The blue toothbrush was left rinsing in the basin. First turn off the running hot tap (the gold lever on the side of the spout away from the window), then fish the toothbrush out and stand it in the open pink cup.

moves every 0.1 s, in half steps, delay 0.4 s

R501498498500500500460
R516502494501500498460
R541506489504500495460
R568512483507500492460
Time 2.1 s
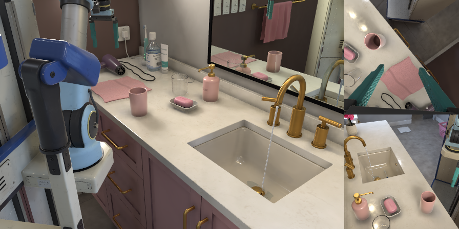C527 R436587566500600500401500517080e440510477

R587518476508500488460
R600520472508500488460
R605522471508500488460
R607524470506500487500
R605524469505500489500
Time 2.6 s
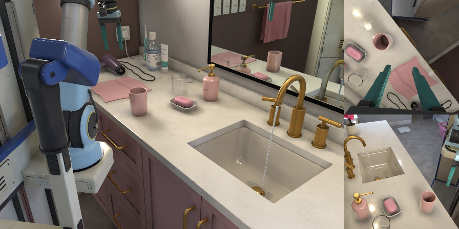C527 R446589563505600503402504517045e441509474

R605524469505500489500
R605524469507500490500
R605526469507500492500
R606526467505500491500
R603528468505500491500
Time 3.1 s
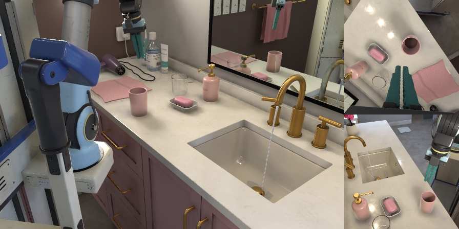C527 R474596555515598509402514517000e446505466

R603526468505500491500
R603528468504500493500
R603528468504500493500
R603528468504500493500
R603528468504500493500
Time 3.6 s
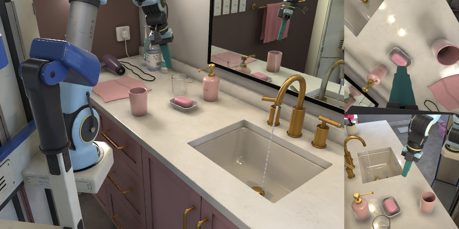C527 R503603546523596514404521518000e452505463

R603528468504500493500
R603528468505500491500
R603528470505500491500
R603530470504500493500
R603530468504500493500
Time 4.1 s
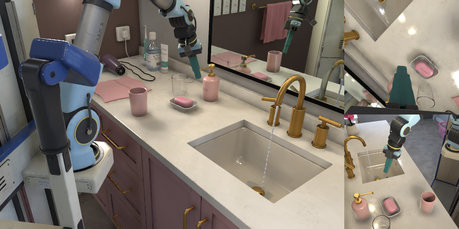C527 R531612538529594517405526519000e463508464

R601530470504500493500
R601530470504500493500
R603530470504500493500
R600530472506500493500
R593530476507500492500
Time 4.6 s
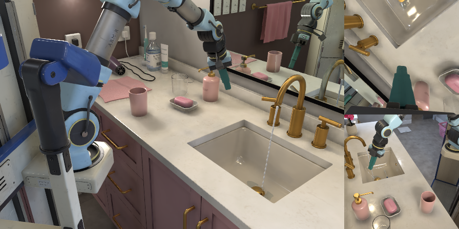C527 R561621529535591521407532520000e481516465

R577524479505500491500
R553516489504500493500
R531510495504500495500
hold
hold
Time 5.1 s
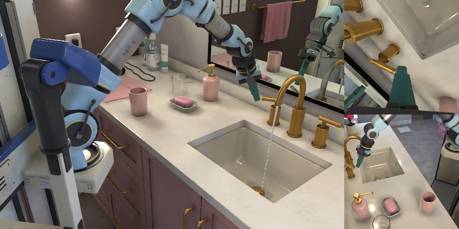C527 R585629522540588524409536521000e495524463

hold
hold
hold
hold
R498496499
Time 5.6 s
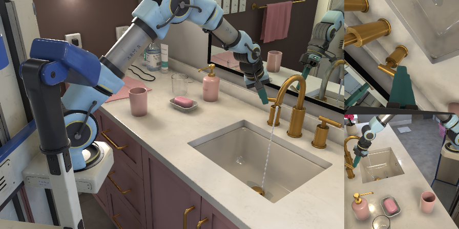C527 R591631521543587526410538521000e500528462

hold
R498496499
R498498499
hold
hold
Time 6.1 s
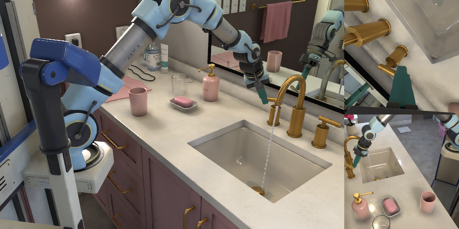C527 R591630521543587526410538521000e499528462

R501502502
R503504505498502499500
R505504506
R504502507
R505504506
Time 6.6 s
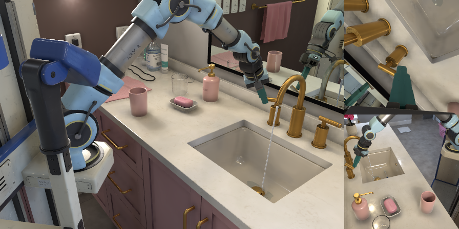C527 R591630521543587526410538521000e499528462

R503504509
R501504511
R498502512
R498500512
R498498512
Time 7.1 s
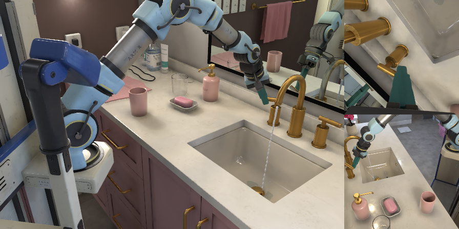C527 R592632523543587524410539522000e500530464

R498498512
R498496514
R498496514
R500496515
R500496515
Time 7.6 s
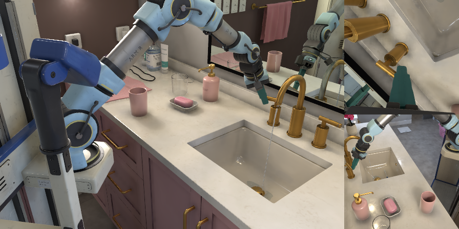C527 R592633525543587524410539522000e500531466

R500496515
R500496513
R502496509
R502496509
R503498511
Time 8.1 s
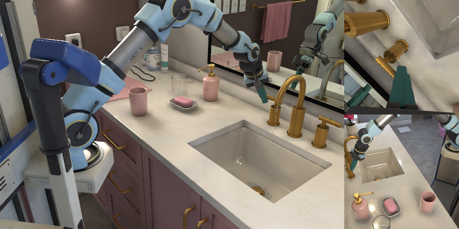C527 R593633528543587524410539522000e500532468

R498498499500500500500
R498498499
R498496499502498499500
hold
hold
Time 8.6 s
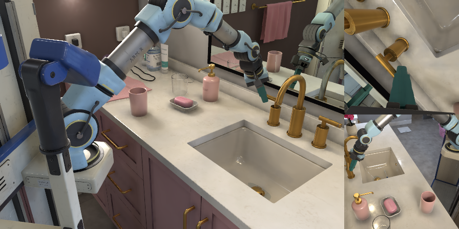C527 R593633529543587524410538522000e501533469

hold
R483506487501496502500
R466516469501492504500
R453528448498488508500
R444538437497482511526
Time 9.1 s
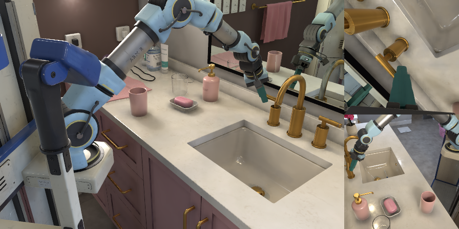C527 R593633529543587525410539522000e501533468

R443550426496478513500
R446554423496476513500
R452560425493474515500
R456564422493472517500
R462566424490472518500
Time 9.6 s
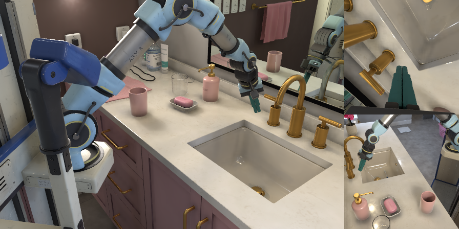C527 R582640517534590528406532511005e502528459

R467566421491472516500
R471570422491470516500
R475572422489470516500
R481574423487470515500
R484574422486472512500
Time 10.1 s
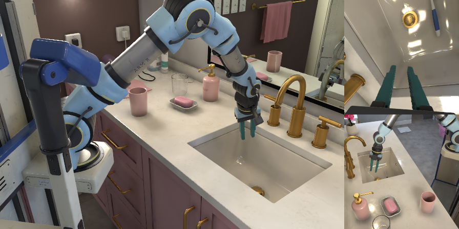C527 R570657497514595527403519485026e511532440

R488574421486472512500
R493574425486474511500
R500572429489478509500
R502566438489480507500
R504550453493486504500
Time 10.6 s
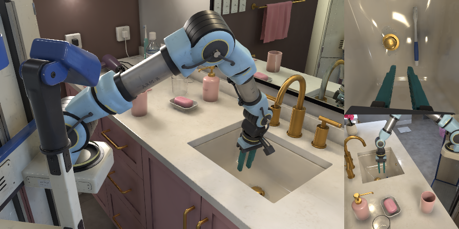C527 R564677476494598518409503458026e521544428

R505532470496492501500
R503514484
hold
R500498500
hold
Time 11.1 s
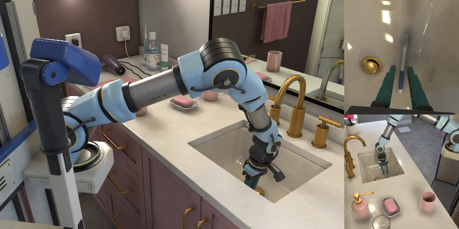C527 R564694460485599508418492443026e529559424

hold
hold
R498500499
R498502499
R498506501
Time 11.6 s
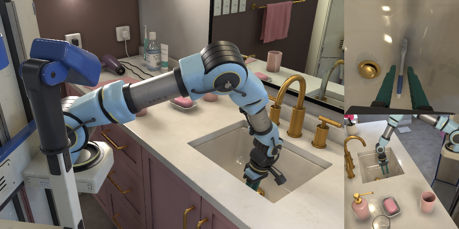C527 R565696459485599507419492442026e530561423

R498506501
R496506499
R498508499
R498508499
R498506499
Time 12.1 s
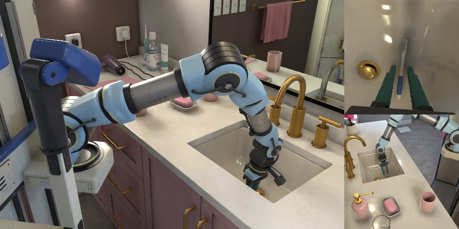C527 R564697459485599507419492442026e530561424

R498506499
R500506500
R500504500
R500504500
R498506499
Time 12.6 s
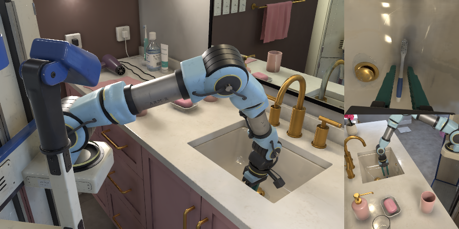C527 R564699459485599507419492442026e531563424

R498506499
R498498499
hold
hold
hold
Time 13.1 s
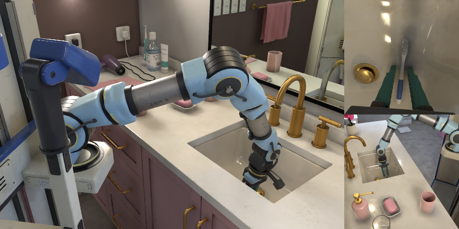C527 R564700459485599507419492442026e531564424

hold
hold
R500500500
R500502500500500500474
hold
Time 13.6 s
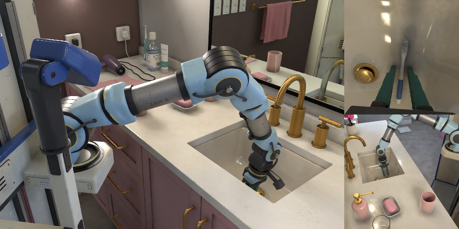C527 R564700459485599507419492442026e531564424

R500502500500500500500
hold
hold
hold
R500498500
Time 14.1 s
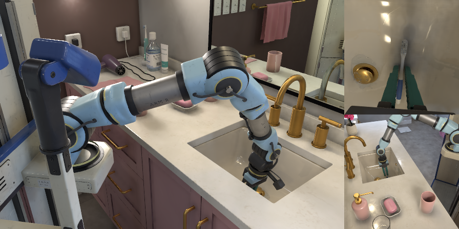C527 R564700459485599507419491442011e531564424

R500486500
R498468499
R498452499
R500446500
R500462500
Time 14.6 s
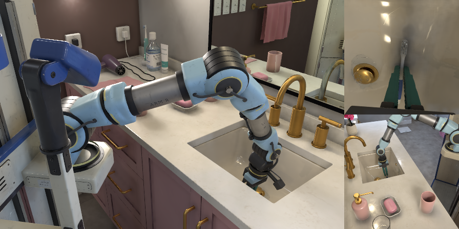C527 R564700459485599507419492442009e531564424

hold
hold
hold
hold
hold
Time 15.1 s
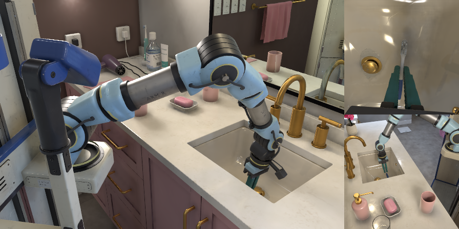C527 R564690459485599507419492442009e528556423

hold
hold
R501476496
R499450496499498498500
R494424498495494496500
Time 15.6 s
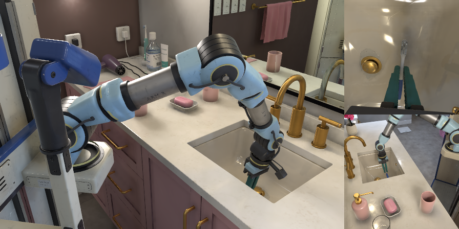C527 R564690459485599507419492442009e528556423

R488408505493490496500
R481400513492488493500
R473400519488484490500
R465406527486482490500
R459410534487480488500
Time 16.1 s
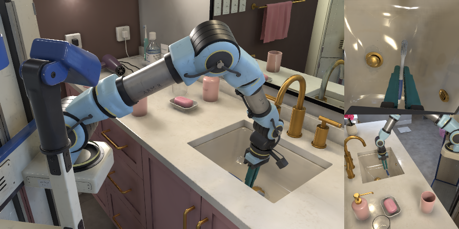C527 R564678458487599504420492440009e524549423

R455414539486478485500
R451418544486478485500
R450422548486478483500
R448426549487476481500
R447430553487476481500
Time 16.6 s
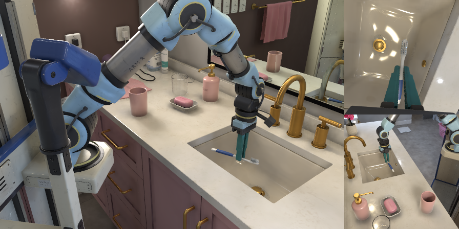C527 R556653465498600492430493429009e508527431

R445432557487474480500
R443434558487474480500
R440436559490474478500
R440440561492474479500
R440444561492474477500
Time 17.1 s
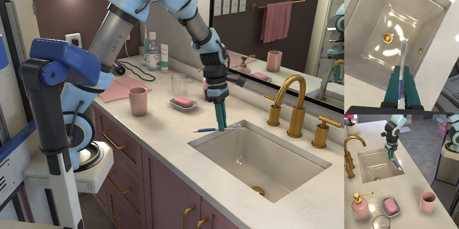C527 R542633479518597481446494416009e486512442

R439448563493474475500
R439448565495474475500
R438450567497474476500
R436454568497474476500
R436456568497474476500
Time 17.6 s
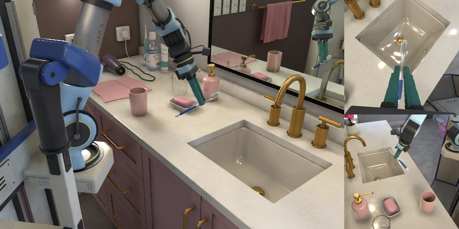C527 R526617496543588481468495406009e466504447

R435458570499474475500
R433462570501474475500
R431464569503474476500
R430468573503474476500
R430470573506474475500e496510534
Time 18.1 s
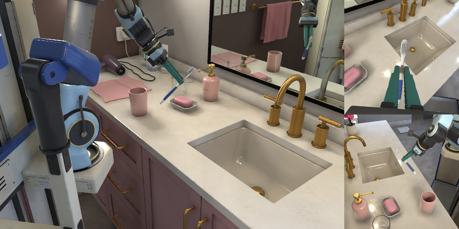C527 R509604514565575491491496401009e454501450

R428476574506472475500
R426480572507472475500
R427488568509476478500
R434494562508478481500
R448500547506482487500
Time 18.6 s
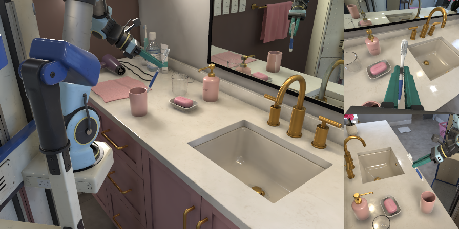C527 R490595534581558511515499401009e450502456

R466502530505488491500
R483502514
hold
R501500498500500500500
hold
